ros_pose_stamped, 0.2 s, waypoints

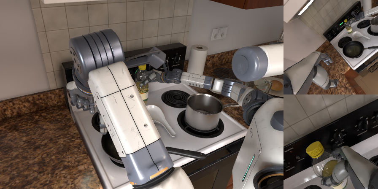R 559 -541 1055, 83 22 -52, 23 -97 -4, 79, tips 16 -3 124, 21 89 126, 4 93 125, -12 94 122, -27 91 108. L 468 149 1349, 0 1 -100, -62 78 0, 57, tips 15 -11 124, 23 -83 125, 6 -83 125, -10 -40 66, -21 -40 59. Camera 283 492 1664, 21 -81 -55, -96 -28 4
right_pose: {position: {x: 0.5593, y: -0.5407, z: 1.0553}, orientation: {x: -0.866, y: -0.091, z: -0.486, w: 0.077}}
right_gripper: {position: 0.0789}
right_thumb: {thumb_x: 0.0156, thumb_y: -0.0030, thumb_z: 0.1242}
right_index: {index_x: 0.0212, index_y: 0.0891, index_z: 0.1259}
right_middle: {middle_x: 0.0040, middle_y: 0.0927, middle_z: 0.1253}
right_ring: {ring_x: -0.0125, ring_y: 0.0942, ring_z: 0.1216}
right_little: {little_x: -0.0274, little_y: 0.0911, little_z: 0.1084}
left_pose: {position: {x: 0.4685, y: 0.1493, z: 1.3490}, orientation: {x: -0.329, y: 0.944, z: 0.002, w: 0.001}}
left_gripper: {position: 0.0572}
left_thumb: {thumb_x: 0.0151, thumb_y: -0.0107, thumb_z: 0.1244}
left_index: {index_x: 0.0234, index_y: -0.0828, index_z: 0.1253}
left_middle: {middle_x: 0.0060, middle_y: -0.0830, middle_z: 0.1249}
left_ring: {ring_x: -0.0103, ring_y: -0.0400, ring_z: 0.0660}
left_little: {little_x: -0.0213, little_y: -0.0395, little_z: 0.0591}

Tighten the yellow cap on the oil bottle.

right_pose: {position: {x: 0.5591, y: -0.5412, z: 1.0558}, orientation: {x: -0.866, y: -0.091, z: -0.486, w: 0.076}}
right_gripper: {position: 0.0959}
right_thumb: {thumb_x: 0.0156, thumb_y: -0.0110, thumb_z: 0.1232}
right_index: {index_x: 0.0212, index_y: 0.1001, index_z: 0.1249}
right_middle: {middle_x: 0.0040, middle_y: 0.0997, middle_z: 0.1253}
right_ring: {ring_x: -0.0125, ring_y: 0.1009, ring_z: 0.1214}
right_little: {little_x: -0.0274, little_y: 0.1001, little_z: 0.1045}
left_pose: {position: {x: 0.4684, y: 0.1492, z: 1.3491}, orientation: {x: -0.329, y: 0.944, z: 0.002, w: 0.001}}
left_gripper: {position: 0.0570}
left_thumb: {thumb_x: 0.0151, thumb_y: -0.0108, thumb_z: 0.1244}
left_index: {index_x: 0.0234, index_y: -0.0824, index_z: 0.1253}
left_middle: {middle_x: 0.0059, middle_y: -0.0832, middle_z: 0.1250}
left_ring: {ring_x: -0.0103, ring_y: -0.0399, ring_z: 0.0662}
left_little: {little_x: -0.0216, little_y: -0.0395, little_z: 0.0584}
